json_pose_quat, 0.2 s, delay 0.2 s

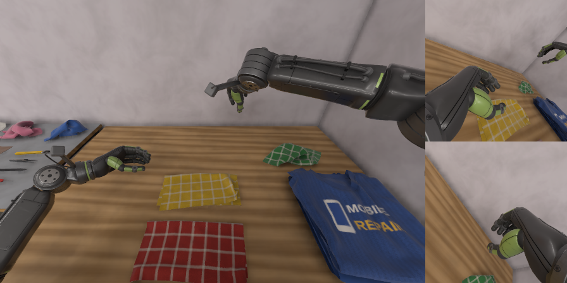R 638 -82 1065, 37 -18 -91, 91 29 31, 27, tips 14 26 125, 22 68 126, 3 68 125, -13 68 122, -27 69 110. L 497 225 929, -2 -96 -27, -99 5 -9, 34, tips 15 -22 124, 21 -71 126, 4 -71 125, -13 -72 122, -28 -74 109. Base. Head 0 36. Camera 110 2 1294, 81 0 -59, 0 -100 0
{"right": {"position": [0.638, -0.082, 1.065], "rotation": [0.204, 0.596, 0.776, 0.042], "gripper": 0.027, "thumb": [0.014, 0.026, 0.125], "index": [0.022, 0.068, 0.126], "middle": [0.003, 0.068, 0.125], "ring": [-0.013, 0.068, 0.122], "little": [-0.027, 0.069, 0.110]}, "left": {"position": [0.497, 0.225, 0.929], "rotation": [0.411, 0.529, -0.596, 0.442], "gripper": 0.034, "thumb": [0.015, -0.022, 0.124], "index": [0.021, -0.071, 0.126], "middle": [0.004, -0.071, 0.125], "ring": [-0.013, -0.072, 0.122], "little": [-0.028, -0.074, 0.109]}, "base": [0.000, 0.000, 0.000], "head": [0.000, 0.628]}

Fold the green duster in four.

{"right": {"position": [0.644, -0.116, 1.026], "rotation": [0.146, 0.703, 0.695, 0.041], "thumb": [0.015, 0.026, 0.125], "index": [0.021, 0.067, 0.126], "middle": [0.004, 0.068, 0.125]}, "left": {"thumb": [0.015, -0.022, 0.125], "index": [0.021, -0.072, 0.125], "middle": [0.004, -0.072, 0.125], "ring": [-0.012, -0.072, 0.121], "little": [-0.027, -0.074, 0.109]}, "head": [0.000, 0.630]}
